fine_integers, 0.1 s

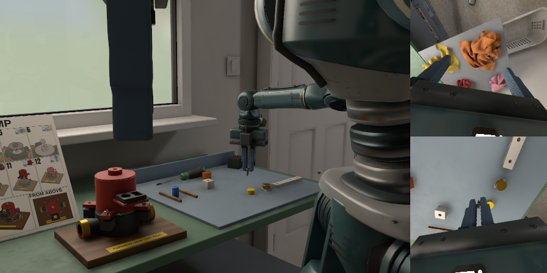R 49 -643 82, 0 -1 -100, -88 48 -1, 10. L 345 282 365, 0 0 -100, 0 100 0, 110. Base. Camera 333 563 393, -12 -98 -17, -99 12 0
4885,-64305,8153,15976,-27021,137,970,34518,28243,36480,-10,31415,-1,11000,0,0,0

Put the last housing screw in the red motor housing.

10017,-62471,9049,18141,-25694,139,690,34522,28231,36483,-7,31415,-4,11000,-7,-24,-1
